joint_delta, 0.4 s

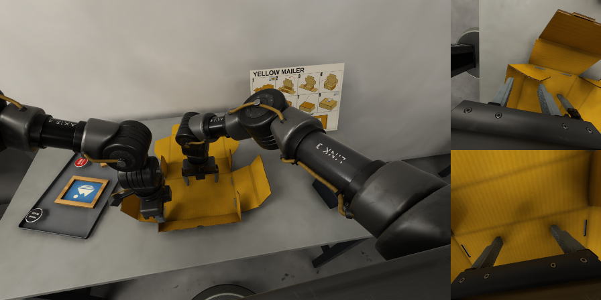R joints 79 -10 -123 52 -58 9 -18, 558 -12 15, 0 0 -100, -7 -100 0, 100. L joints 91 15 -116 114 -66 -11 94, 420 120 113, 2 0 -100, 100 -6 2, 50. Torso joints 799. Base. Head -12 50. Camera 123 -14 711, 63 -13 -77, -20 -98 0

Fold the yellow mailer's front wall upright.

R490494492484504508490501 L459352490541451371701500 T498 B500500500
